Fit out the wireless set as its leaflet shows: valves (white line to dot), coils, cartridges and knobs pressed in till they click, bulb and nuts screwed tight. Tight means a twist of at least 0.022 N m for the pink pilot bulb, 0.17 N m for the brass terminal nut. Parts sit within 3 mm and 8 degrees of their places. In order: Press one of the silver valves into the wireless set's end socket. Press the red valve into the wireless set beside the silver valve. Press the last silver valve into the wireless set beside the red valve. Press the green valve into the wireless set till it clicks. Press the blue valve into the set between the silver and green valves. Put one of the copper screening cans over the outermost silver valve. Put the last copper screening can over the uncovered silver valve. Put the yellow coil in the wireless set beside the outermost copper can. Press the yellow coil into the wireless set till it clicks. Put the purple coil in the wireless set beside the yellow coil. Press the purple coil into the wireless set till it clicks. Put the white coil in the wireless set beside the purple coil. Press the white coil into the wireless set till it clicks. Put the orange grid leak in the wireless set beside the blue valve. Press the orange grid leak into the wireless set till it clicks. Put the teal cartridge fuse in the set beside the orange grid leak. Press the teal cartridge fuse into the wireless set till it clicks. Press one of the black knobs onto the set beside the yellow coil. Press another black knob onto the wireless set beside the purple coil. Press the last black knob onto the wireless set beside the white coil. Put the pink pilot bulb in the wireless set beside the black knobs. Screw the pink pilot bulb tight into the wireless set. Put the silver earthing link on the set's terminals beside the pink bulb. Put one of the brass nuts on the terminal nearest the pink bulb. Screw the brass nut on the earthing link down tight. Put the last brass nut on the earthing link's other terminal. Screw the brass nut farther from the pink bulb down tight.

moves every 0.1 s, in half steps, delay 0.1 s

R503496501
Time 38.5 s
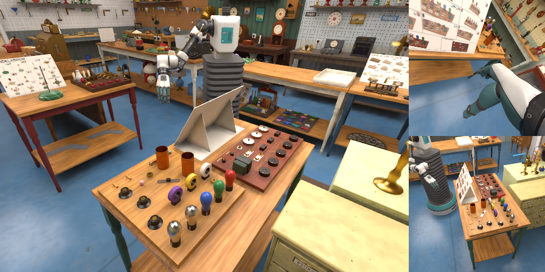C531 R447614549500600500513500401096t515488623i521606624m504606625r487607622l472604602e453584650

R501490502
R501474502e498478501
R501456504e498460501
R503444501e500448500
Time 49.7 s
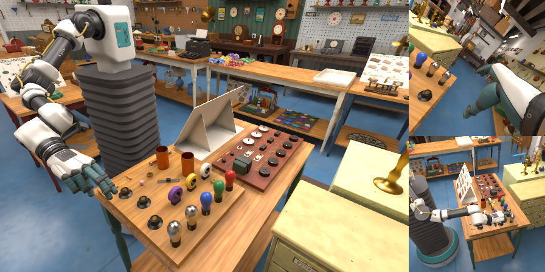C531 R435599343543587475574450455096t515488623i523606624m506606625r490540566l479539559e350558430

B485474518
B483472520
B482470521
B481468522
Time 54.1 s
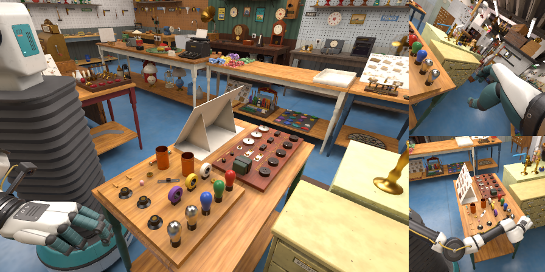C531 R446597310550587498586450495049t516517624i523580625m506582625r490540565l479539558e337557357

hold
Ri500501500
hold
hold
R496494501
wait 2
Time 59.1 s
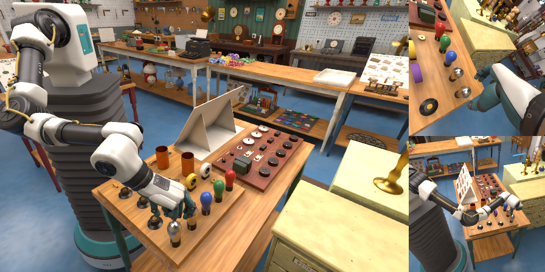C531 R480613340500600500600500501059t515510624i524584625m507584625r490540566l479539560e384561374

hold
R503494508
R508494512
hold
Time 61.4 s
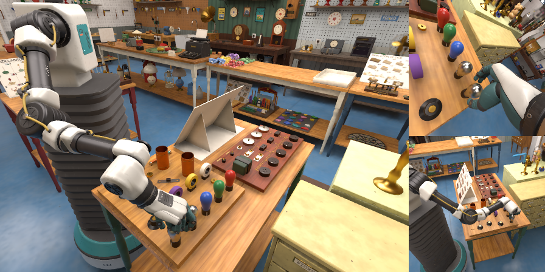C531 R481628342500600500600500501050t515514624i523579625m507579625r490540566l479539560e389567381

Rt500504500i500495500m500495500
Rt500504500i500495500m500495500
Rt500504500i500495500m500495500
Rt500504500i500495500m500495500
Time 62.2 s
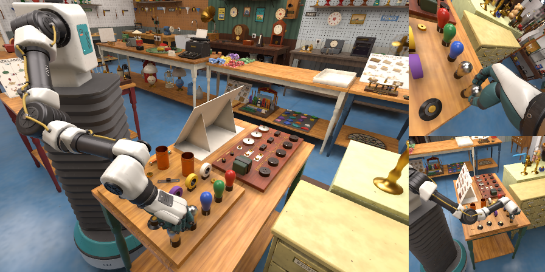C531 R481628342500600500600500501033t515520625i524567626m507570626r490540566l479539560e389567381

Rt502514497i499497498m499493498r500500497l500500497
Rt501510498i499498499m500495499l501500497
Rt501510498i499496499r500500497
R499482503t500511498i499494499m500494498r500500497l501501498
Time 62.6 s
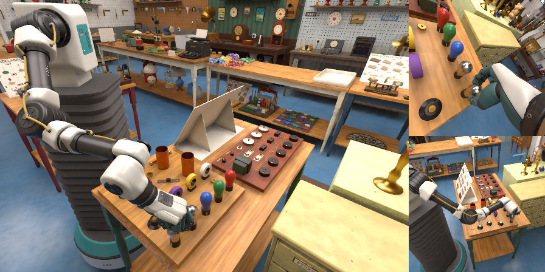C531 R481628342500600500600500501031t515522624i524567625m506569625r490540564l479539557e389567381

R499456503r500500497l500500498
R494436489500504500500r500500497l500500498
R486436471500514500500t501512498r500500497l500500498
R477452451500524500500l500501498
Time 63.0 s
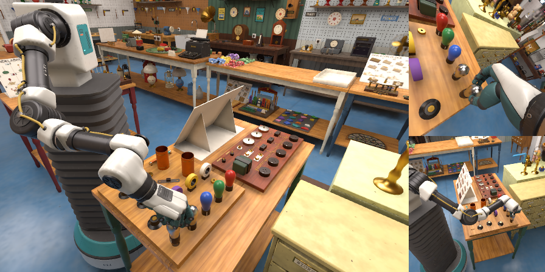C531 R481622341500600500600500500031t515522624i523566626m506569625r490540560l479540555e387565378

R473476439500530500500
R473490431500534500500r500501498l500501498
R472496429500534500500
R471496432500534500500
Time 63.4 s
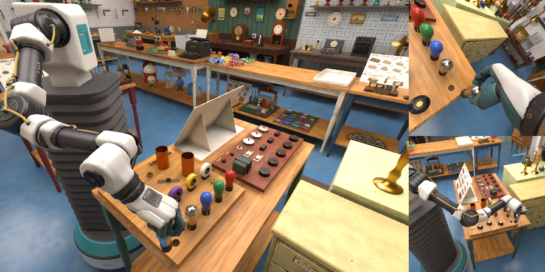C531 R476616329500600500598500481031t515522624i523566626m506569625r490540558l479541552e383560373

R472496436498532501500r499501499l500501499
R477494451498526501500
R488494477
Rr500502499
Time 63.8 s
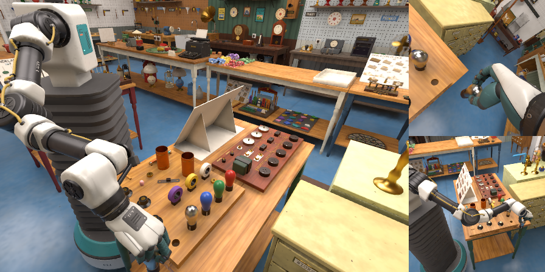C531 R471616316500600500592500460030t515522624i523566626m506569625r490541556l478542551e384558372

R499496504
hold
hold
hold
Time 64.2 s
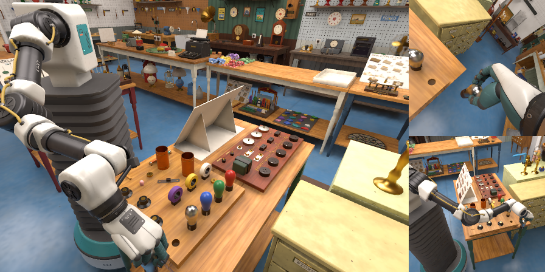C531 R471616315500600500591500459030t515522624i523566626m506569625r490543556l478542551e384558372

B502502501
B508508505
B516516510
B524523514
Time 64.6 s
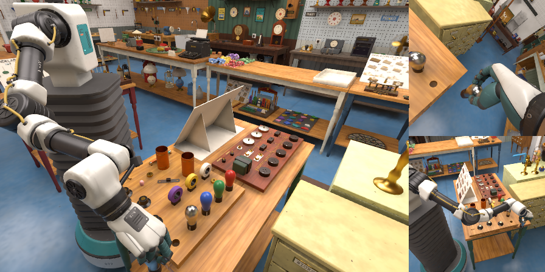C531 R474616318500600501592500460030t515522624i523566626m506569625r490543556l478542551e386558374

B531530518
B537537522
B542542525
B544544527
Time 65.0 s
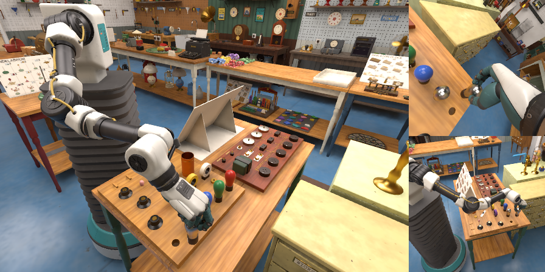C531 R499616340500600500594500466030t515522624i523566626m506569625r490543556l478542551e405558388

B545545528
B544545527
B542543525
B540540524
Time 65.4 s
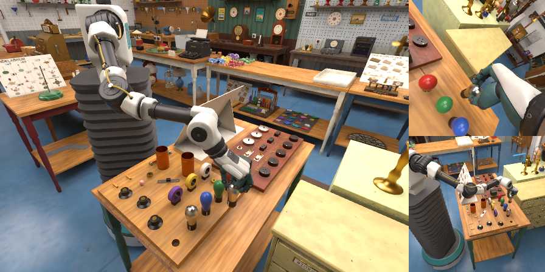C531 R529616372500600500596500473030t515522624i523566626m506569625r490543556l478542551e431558412

R496494501499500498500 B534533521
B528527517
B520520512
B512512507
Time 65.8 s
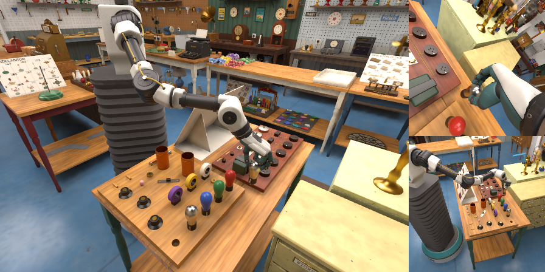C531 R550616397500600500598500479030t515522624i523566626m506569625r490543556l478542551e450558432

B505504503
B505503503
B511507505
B519511509
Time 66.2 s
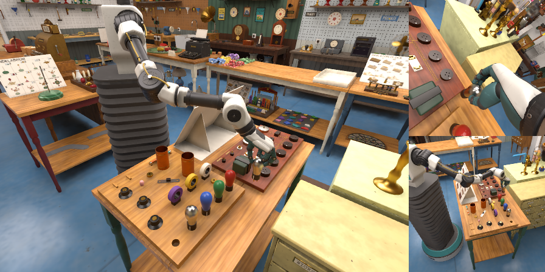C531 R553616401501600500598500481030t515522624i523566626m506569625r490543556l478542551e455558437

B527516513
B533520516
B538524518
B541526520
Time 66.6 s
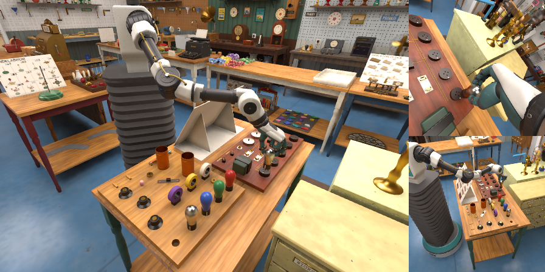C531 R570616419500600500599500485030t515522624i523566626m506569625r490543556l478542551e468558449

B544528521
B546529522
B547530523
B547529523
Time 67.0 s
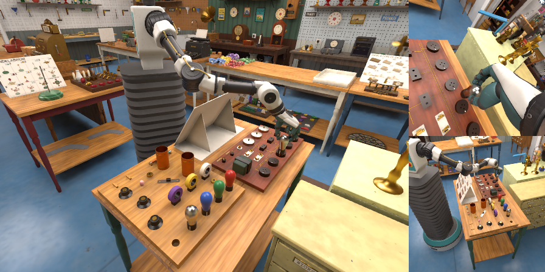C531 R593616446500600500600500491030t515522624i523566626m506569625r490543556l478542551e489558469

R497496505 B544527522
B541525520
B537523518
B531519515
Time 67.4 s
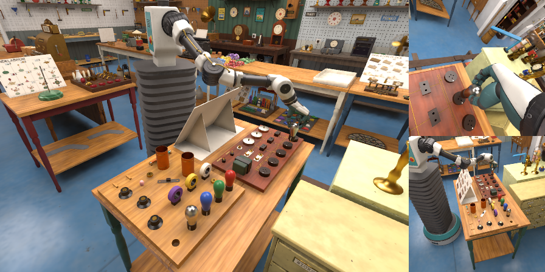C531 R615616475500600500600500498030t515522624i523566626m506569625r490543556l478542551e510558491

B524515512
B518511509
B511507505
hold
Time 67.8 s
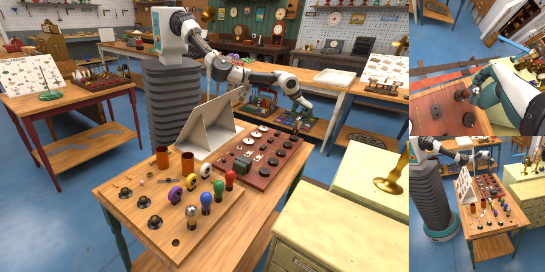C531 R625616490500600500600500501030t515522624i523566626m506569625r490543556l478542551e521558504

hold
R496496501 B500500500
R500498506
R504498511500498500500
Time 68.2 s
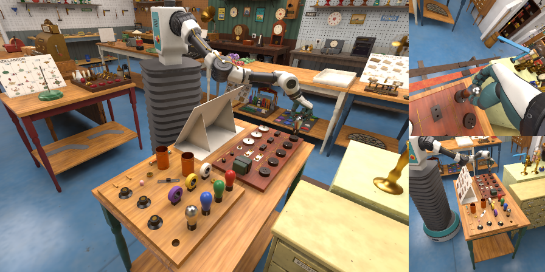C531 R625617490500600500600500501030t515522624i523566626m506569625r490543556l478542551e522558506

hold
R497496503
hold
hold
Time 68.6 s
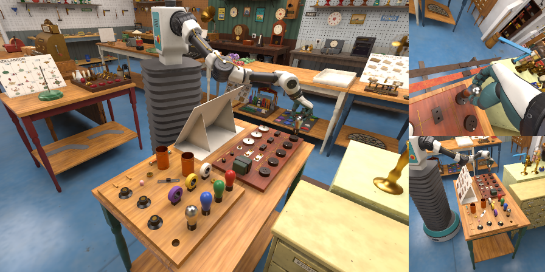C531 R626617492500600500600500502030t515522624i523566626m506569625r490543556l478542551e523559507

hold
Rt500511498
hold
hold
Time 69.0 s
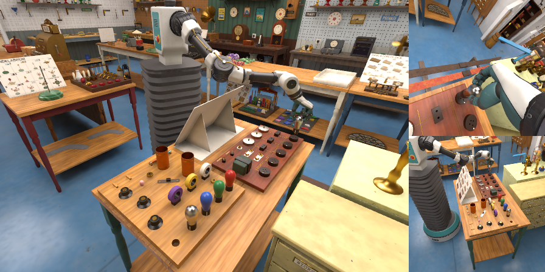C531 R626617492500600500600500502031t515522624i523566626m506569625r490543556l478542551e523559507

R495500497498502501500
R494504494497504503500
R492506494497506503500
R492504496
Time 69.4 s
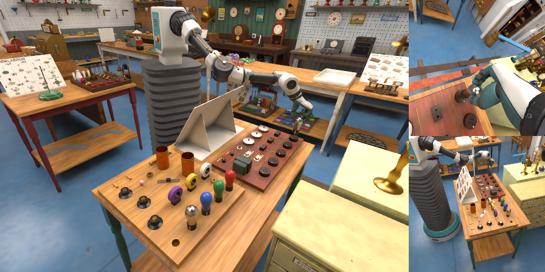C531 R625618490499600499600501500031t515522624i523566626m506569625r490543556l478542551e523559507

R495500497498502501500
hold
R497496503
hold
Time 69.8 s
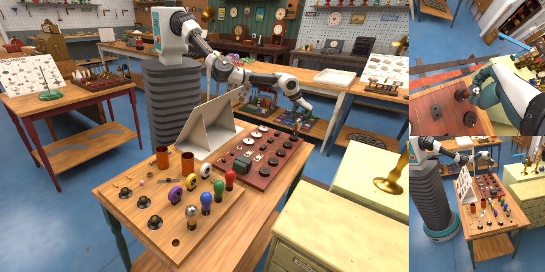C531 R625619490498600498600502499031t515522624i523566626m506569625r490543556l478542551e523559508

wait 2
R497496503
R497500503
R497504505
R497504503
R497504503
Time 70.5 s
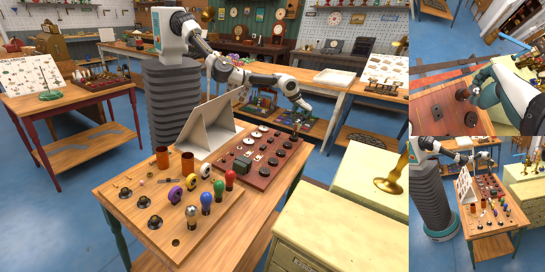C531 R625620490498600498600502499031t515522624i523566626m506569625r490543556l478542551e523560509

R496504501
R497506503
R496506501
R497508503t501512498
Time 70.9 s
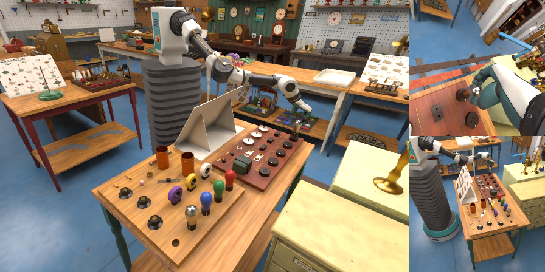C531 R625621490499600498600501499031t515522624i523566626m506569625r490543556l478542551e524560509

R496510501t501514497i499493498m500493498
R496514501t501516497m500492498
R496516501i499492497
R497512503
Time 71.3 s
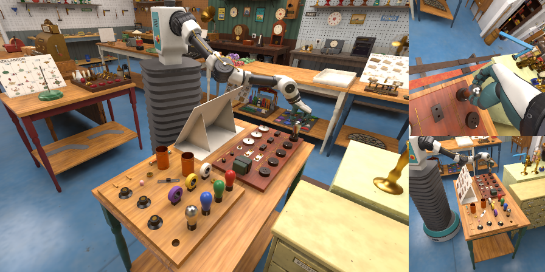C531 R625623490499600498600501499030t515522624i523566625m506569625r490543556l478542551e524561511

R499496503500500500500i499493498m500492497
R497496503
R496498501500500500500
hold
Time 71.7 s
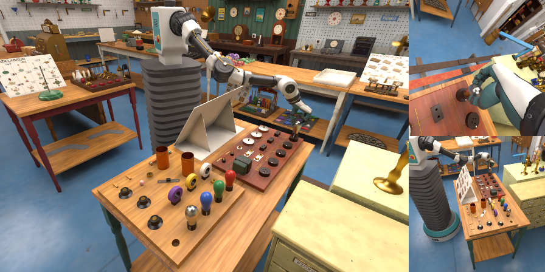C531 R625623490499600498600501499030t515522625i523565625m506569625r490543556l478542551e525561511

R497498503
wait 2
R495500504t503527492i499488496m499488495r500500501l500500501
R495504504t504534488i498485495m499484494
R496508501t504534488i498485495
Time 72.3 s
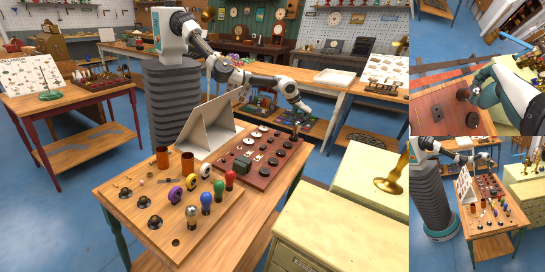C531 R625623490498600498600502499030t515522624i524565625m506568625r490543556l478542551e524561511

R496514501t504534488i498484495m500483494r500500499l501500500
R497518503m500482493
R495522504
R495524504
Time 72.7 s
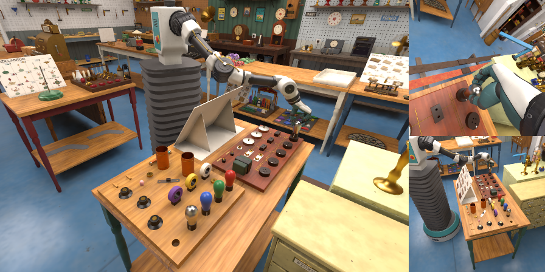C531 R625623490499600498600501499028t515523624i524565625m506569625r490543556l478542551e525561512

R494528502
R494532502
R497528503
R495530504
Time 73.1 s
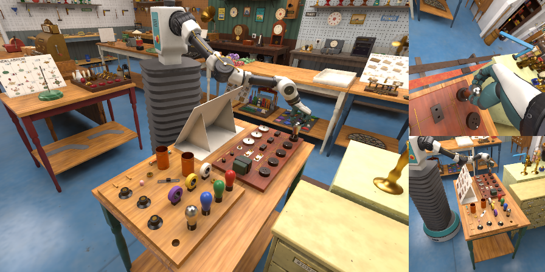C531 R625624490499600498600501499028t515523624i525564625m506568625r490543556l478542551e526561513

hold
hold
R495526504t502525493i498490497m499489496
R495522504t500508499i499497499m500497499
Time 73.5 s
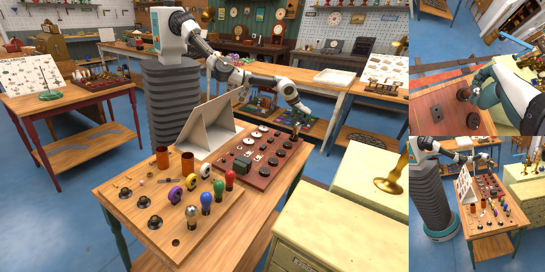C531 R625624490500600498600500499028t515522624i524563625m506568624r490543556l478542551e527561513

R495518504t500499500i500501500m500501500
R495512504t500497500i500504500m501504500
R495504504501500502500t500497500i500507501m500506501r500500501
R495486504t500491500i500517501m500513501r500497503l500500503
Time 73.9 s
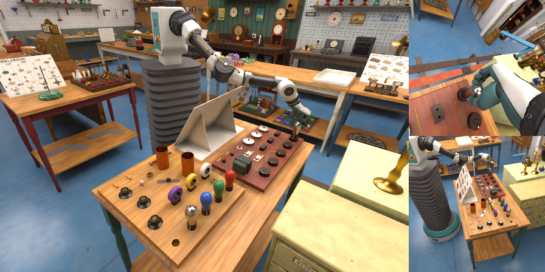C531 R625626490498600498600502499035t515518624i525566625m506570624r490543556l478542551e526562513

R497456505t500491500i500514501m500510501r500498506l501498505
R494432506499502498500t500496500i499508500m500505500r500499504l500499503
R486426522500508500500t500501500r500500503l500498504
R477438544502516499500r500500502
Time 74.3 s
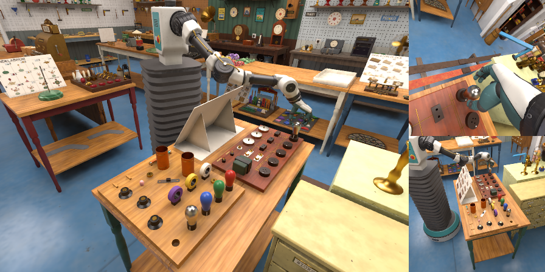C531 R625620490498600498600502498056t515510624i524581626m506581625r490540561l479541555e523560509

R470462563504522499500t500502500r500500502l501499503
R469482565504524499500r500500502l500500502
R479494543r500500502
R491498518503506501500r500500502l500500501
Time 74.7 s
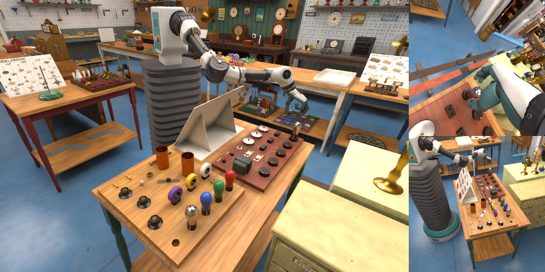C531 R620612501499600499599501485054t515512624i524581626m506581625r490540564l479539559e515558501

hold
hold
hold
R497496503 B498499498
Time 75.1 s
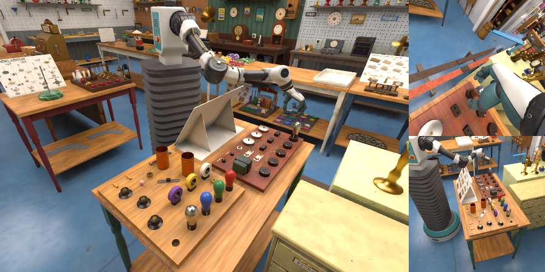C531 R619612503498600501598502482054t515512624i524581626m506581625r490540566l479539560e514559501

B492495490
B484490480
B476486472
B470483465
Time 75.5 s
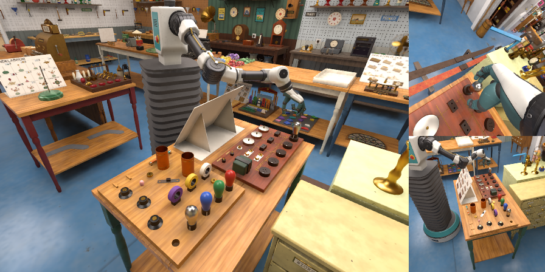C531 R615612495498600500598502479053t515513624i524581626m506581625r490540566l479539560e509559495

B468482461
B467482460
B470483464
B475485470
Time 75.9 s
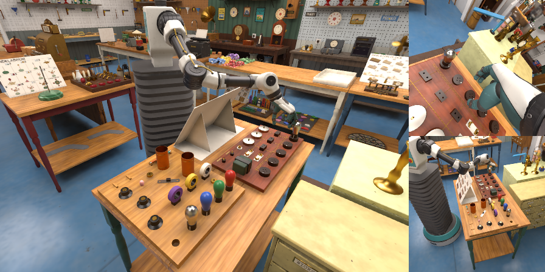C531 R591612463499600501595502469053t515513624i524581626m506581625r490540566l479539560e488559477

B482490478
B490494487
B496497494
B494495492
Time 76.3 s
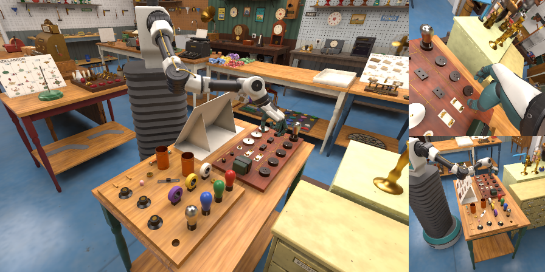C531 R576612447499600501592501462053t515513624i524581626m506581625r490540566l479539560e474559468

B488489483
B482484474
B477480468
B474477464
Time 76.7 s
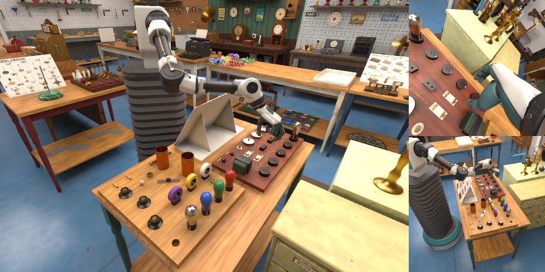C531 R567612436498600501591502458053t515513624i524581626m506581625r490540566l479539560e465559461

B473476462
B474478464
B477481468
B482485475
